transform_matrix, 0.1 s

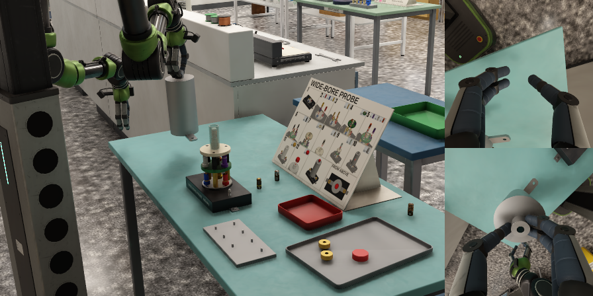R 472 171 1059, 1 0 -100, -88 -48 -1, 20, tips 0 -18 144, 12 19 146, -12 19 146. L 373 392 855, 0 -1 -100, 64 77 0, 30, tips 0 24 145, 12 -23 146, -12 -22 146. Base. Camera -608 -1484 1511, 56 75 -34, 79 -61 -5
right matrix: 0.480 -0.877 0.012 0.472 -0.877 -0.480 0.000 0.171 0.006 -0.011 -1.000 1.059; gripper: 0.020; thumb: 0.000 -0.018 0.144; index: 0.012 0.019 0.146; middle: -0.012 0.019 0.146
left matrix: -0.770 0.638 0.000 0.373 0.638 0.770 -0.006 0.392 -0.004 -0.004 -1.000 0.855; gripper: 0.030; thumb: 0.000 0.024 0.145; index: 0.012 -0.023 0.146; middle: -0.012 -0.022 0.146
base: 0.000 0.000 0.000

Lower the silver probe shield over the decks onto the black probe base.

right matrix: 0.518 -0.855 0.005 0.458 -0.855 -0.518 -0.001 0.171 0.004 -0.003 -1.000 1.064; gripper: 0.005; thumb: 0.000 0.007 0.132; index: 0.012 -0.001 0.138; middle: -0.012 0.000 0.138
left matrix: -0.770 0.638 0.000 0.373 0.638 0.770 -0.005 0.392 -0.003 -0.003 -1.000 0.855
